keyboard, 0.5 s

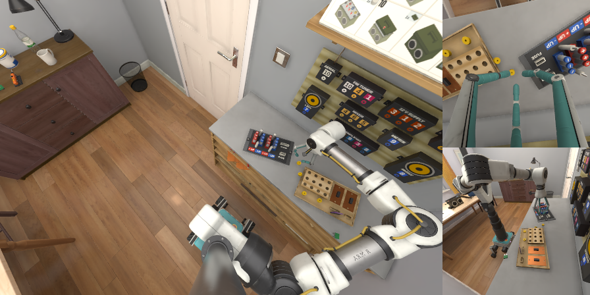R 444 917 345, 1 100 2, -11 -2 99, 31, tips 0 -22 200, 19 11 199, -19 11 199. Base. Camera 1045, 0 92 40, 100 0 0

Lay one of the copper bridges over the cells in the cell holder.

> d92 f4 s79 q22 x1
